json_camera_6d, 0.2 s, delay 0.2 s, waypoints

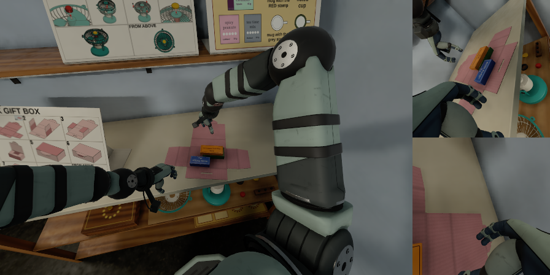R 9 -44 694, 24 69 68, -46 -54 70, 53, tips 13 6 105, 20 72 105, 5 72 106, -9 34 55. L -136 161 542, 4 66 75, -47 68 -57, 49, tips 13 -9 104, 20 -70 105, 5 -70 105, -9 -34 55. Base. Head -34 46. Camera 1344, 0 -70 -72
{"right": {"position": [0.009, -0.044, 0.694], "rotation": [-0.855, 0.484, -0.186, -0.459, -0.541, 0.705], "gripper": 0.053, "thumb": [0.013, 0.006, 0.105], "index": [0.020, 0.072, 0.105], "middle": [0.005, 0.072, 0.106], "ring": [-0.009, 0.034, 0.055]}, "left": {"position": [-0.136, 0.161, 0.542], "rotation": [0.882, 0.333, -0.334, -0.470, 0.677, -0.566], "gripper": 0.049, "thumb": [0.013, -0.009, 0.104], "index": [0.020, -0.070, 0.105], "middle": [0.005, -0.070, 0.105], "ring": [-0.009, -0.034, 0.055]}, "base": [0.000, 0.000, 0.000], "head": [-0.592, 0.799]}

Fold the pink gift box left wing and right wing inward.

{"right": {"position": [0.010, -0.072, 0.719], "rotation": [-0.718, 0.521, -0.462, -0.687, -0.419, 0.594], "gripper": 0.054, "thumb": [0.012, 0.006, 0.105], "index": [0.020, 0.072, 0.105], "middle": [0.005, 0.073, 0.106], "ring": [-0.009, 0.034, 0.055]}, "left": {"position": [-0.077, 0.157, 0.552], "rotation": [0.882, 0.331, -0.334, -0.469, 0.678, -0.565], "gripper": 0.049, "thumb": [0.013, -0.008, 0.105], "index": [0.020, -0.070, 0.105], "middle": [0.005, -0.071, 0.105], "ring": [-0.009, -0.034, 0.055]}, "base": [0.000, 0.000, 0.000], "head": [-0.586, 0.799]}
